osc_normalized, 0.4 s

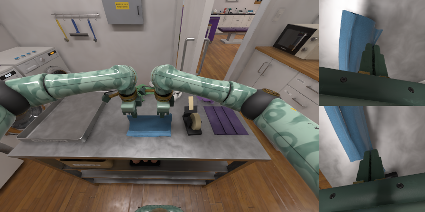R 492 -13 89, 8 1 -100, 100 0 8, 2. L 494 119 87, 7 0 -100, 100 0 7, 2. Base. Head 0 45. Camera 163 0 478, 71 0 -71, 0 -100 0

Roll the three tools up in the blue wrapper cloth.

[-0.195, -0.007, 0.062, -0.013, -0.060, 0.000, 1.00, -0.192, 0.000, 0.067, 0.002, -0.066, 0.004, 1.00, 0.000, 0.000, 0.000, 0.000, 0.000]
